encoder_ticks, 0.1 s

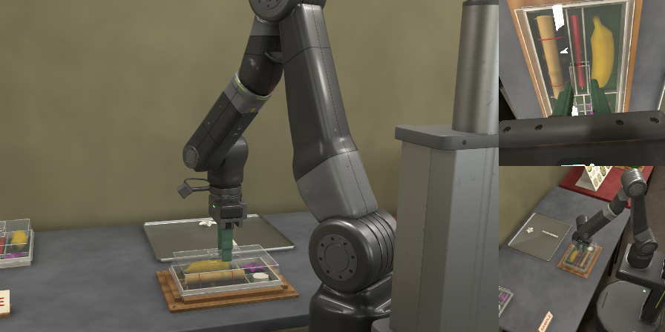R joints -27 28 110 0 42 -60, 411 104 75, 0 0 -100, 100 -7 0, 23. Torso joints 456. Base. Camera -664 474 504, 91 -36 -20, -36 -93 2
1745,2363,3303,2049,2526,1371,23,456,0,0,2048

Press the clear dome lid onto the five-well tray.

1745,2365,3300,2053,2527,1368,40,456,0,0,2048
